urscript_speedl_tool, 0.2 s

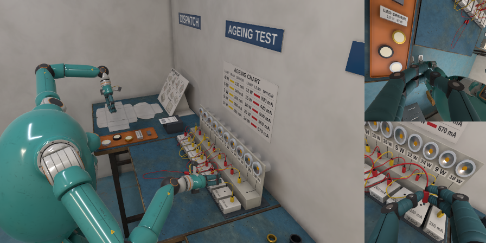R 119 699 849, 79 29 54, 61 -41 -68, 6, tips 0 -11 143, 12 13 145, -12 12 145. L -426 593 1351, 24 86 -45, 41 -51 -75, 0, tips 0 5 144, 12 -3 146, -12 -3 146. Base. Camera 824, -2 45 89, 100 3 0

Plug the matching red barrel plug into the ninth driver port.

speedl(in_tool([-0.063, 0.017, 0.112, -0.23, 0.66, 0.81]), a=5) # right
rq_move(255) # right
set_thumb([0.000, 0.000, 0.000]) # right
set_index([0.000, 0.000, 0.000]) # right
set_middle([0.000, 0.000, 0.000]) # right
speedl(in_tool([0.000, 0.000, 0.000, 0.00, 0.00, 0.00]), a=5) # left
rq_move(254) # left
set_thumb([0.000, 0.000, 0.000]) # left
set_index([0.000, 0.000, 0.000]) # left
set_middle([0.000, 0.000, 0.000]) # left
set_base([0.000, 0.000, 0.00])
